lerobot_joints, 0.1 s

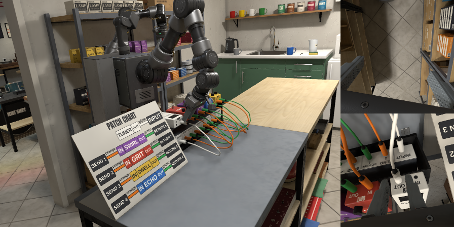R joints -6 145 -86 129 -5 47 -17, 52 -508 171, -15 52 -84, -96 -29 0, 28. L joints 148 18 -137 79 -84 56 130, 528 285 405, 0 0 -100, 0 100 0, 110. Torso joints 711. Base. Camera -679 -1401 576, 55 77 -31, 79 -60 -9
{"right_j1.pos": -6.4, "right_j2.pos": 144.8, "right_j3.pos": -85.8, "right_j4.pos": 129.4, "right_j5.pos": -5.4, "right_j6.pos": 46.7, "right_j7.pos": -17.3, "right_grip.pos": 25, "left_j1.pos": 147.6, "left_j2.pos": 17.8, "left_j3.pos": -137.3, "left_j4.pos": 78.8, "left_j5.pos": -84.0, "left_j6.pos": 56.2, "left_j7.pos": 130.1, "left_grip.pos": 100, "t1.pos": 711.1, "forward.pos": 0.0, "left.pos": 0.0, "turn_left.pos": 0.0}

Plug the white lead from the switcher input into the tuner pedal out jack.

{"right_j1.pos": 1.2, "right_j2.pos": 146.7, "right_j3.pos": -82.1, "right_j4.pos": 124.8, "right_j5.pos": -16.9, "right_j6.pos": 53.8, "right_j7.pos": -19.4, "right_grip.pos": 25, "left_j1.pos": 147.9, "left_j2.pos": 17.8, "left_j3.pos": -137.2, "left_j4.pos": 79.0, "left_j5.pos": -84.2, "left_j6.pos": 56.3, "left_j7.pos": 130.2, "left_grip.pos": 100, "t1.pos": 710.0, "forward.pos": -0.1, "left.pos": 0.0, "turn_left.pos": 0.0}
